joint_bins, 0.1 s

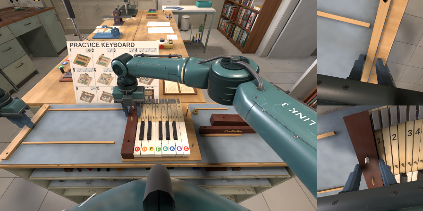R joints 89 -11 -101 53 99 -83 -117, 485 106 73, -6 -1 -100, 1 -100 1, 40. L joints 61 71 -65 71 83 -85 -2, 450 550 42, -1 0 -100, 0 100 0, 27. Torso joints 358. Base. Head 0 45. Camera 111 0 489, 71 0 -70, 0 -100 0

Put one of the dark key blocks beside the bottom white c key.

128 128 128 128 128 128 128 127 128 128 128 128 128 128 128 64 128 128 128 128 128 128
